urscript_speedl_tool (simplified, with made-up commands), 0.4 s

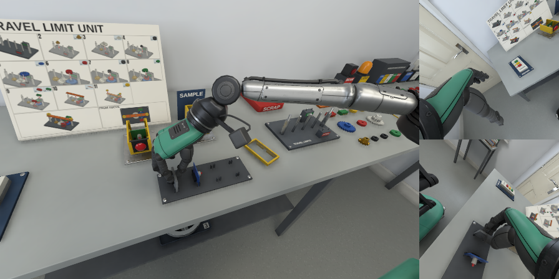R -52 342 251, -3 100 -1, -94 -3 -34, 2, tips 15 36 125, 24 53 126, 6 53 126, -10 40 66, -21 39 60. L -477 73 -83, 0 100 0, 35 0 -94, 96, tips 15 12 123, 21 -106 124, 4 -106 125, -13 -107 122, -28 -104 102. Base. Head -21 28. Camera 389, 6 67 74, 100 -9 0

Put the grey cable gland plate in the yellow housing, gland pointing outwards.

right: speedl(in_tool([-0.009, 0.006, -0.088, 0.00, 0.00, 0.07]), a=5)
right: rq_move(255)
right: set_thumb([0.002, 0.026, -0.011])
right: set_index([-0.004, -0.013, -0.007])
right: set_middle([0.000, -0.005, -0.006])
right: set_ring([0.000, 0.000, -0.009])
right: set_little([0.002, 0.004, -0.010])
left: speedl(in_tool([0.000, 0.000, 0.000, 0.00, 0.00, 0.00]), a=5)
left: rq_move(0)
left: set_thumb([0.000, 0.000, 0.000])
left: set_index([0.000, 0.000, 0.000])
left: set_middle([0.000, 0.000, 0.000])
left: set_ring([0.000, 0.000, 0.000])
left: set_little([0.000, 0.000, 0.000])
set_base([0.000, 0.000, 0.000])
set_head([0.00, 0.00])
